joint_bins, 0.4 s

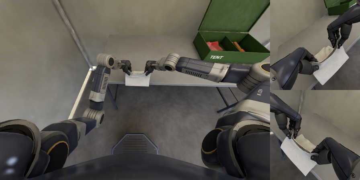R joints 42 88 -103 93 65 -38 54, 564 -84 96, 0 25 -97, 96 27 7, 0, tips 15 38 125, 21 51 126, 4 50 126, -13 47 121, -28 49 109. L joints 2 36 -16 90 24 -83 5, 564 40 97, -2 -25 -97, -94 34 -7, 0, tips 15 -39 125, 21 -52 126, 4 -50 126, -13 -47 122, -28 -49 109. Torso joints 515. Base. Head 0 57. Camera 104 -1 583, 54 0 -84, 0 -100 0

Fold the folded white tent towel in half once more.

111 122 130 89 177 119 85 0 128 128 128 128 128 128 128 128 128 128 128 128 128 128 128 124 147 130 88 135 126 127 0 128 128 128 128 128 128 128 128 128 128 128 128 128 128 128 128 128 128 128 128 128
